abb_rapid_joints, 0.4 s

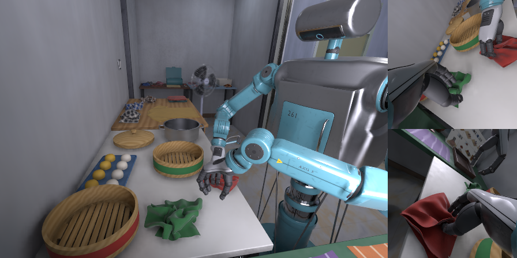R joints 30 44 -53 117 40 -55 8, 408 -125 798, 1 1 -100, 66 75 2, 32, tips 15 22 125, 22 70 125, 4 68 126. L joints 62 25 -61 91 61 -64 -5, 526 39 892, 0 0 -100, -51 86 0, 33, tips 15 -23 124, 21 -71 125, 4 -71 126. Torso joints 305. Base. Camera 793 428 1274, -41 -84 -36, -90 42 3
T_ROB_R: MoveAbsJ [30.5,44.3,-52.7,116.5,39.6,-55.1,8.2], vmax, fine, tool0;
T_ROB_R: g_MoveTo 31.8;
T_ROB_R: Set_thumb [14.9,22.0,124.5];
T_ROB_R: Set_index [21.5,69.8,125.5];
T_ROB_R: Set_middle [4.1,67.8,126.0];
T_ROB_L: MoveAbsJ [62.1,25.4,-61.4,91.1,61.3,-63.6,-5.3], vmax, fine, tool0;
T_ROB_L: g_MoveTo 33.4;
T_ROB_L: Set_thumb [14.8,-22.6,124.5];
T_ROB_L: Set_index [21.0,-70.9,125.2];
T_ROB_L: Set_middle [4.1,-71.0,125.5];
Set_torso [304.7];
Set_base [0.0,0.0,0.0];

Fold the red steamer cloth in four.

T_ROB_R: MoveAbsJ [28.7,45.9,-52.0,117.3,39.2,-51.8,7.9], vmax, fine, tool0;
T_ROB_R: g_MoveTo 10.8;
T_ROB_R: Set_thumb [14.9,31.7,124.6];
T_ROB_R: Set_index [21.6,58.6,125.6];
T_ROB_R: Set_middle [4.1,58.5,125.0];
T_ROB_L: g_MoveTo 33.6;
T_ROB_L: Set_thumb [14.9,-22.4,124.5];
T_ROB_L: Set_index [20.9,-71.0,125.2];
T_ROB_L: Set_middle [4.1,-71.0,125.3];
Set_base [0.0,-0.2,0.0];
